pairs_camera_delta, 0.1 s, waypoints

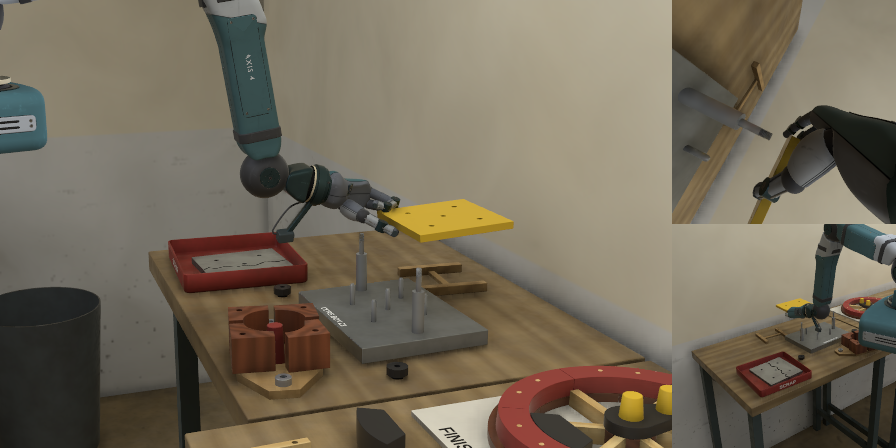R 105 -5 1527, 87 43 -23, 37 -25 90, 56, tips 18 -2 124, 17 94 126, 7 44 72. Base. Camera 1361, 0 -97 -24

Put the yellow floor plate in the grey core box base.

position x=-3 y=-2 z=-3 rotation rx=+0.1 ry=-0.2 rz=-0.4 grip=-1 thumb thumb_x=-4 thumb_y=+1 thumb_z=+0 index index_x=-1 index_y=-1 index_z=+0 middle middle_x=+0 middle_y=+0 middle_z=+0 | base forward=-88 left=+0 turn_left=+0.1
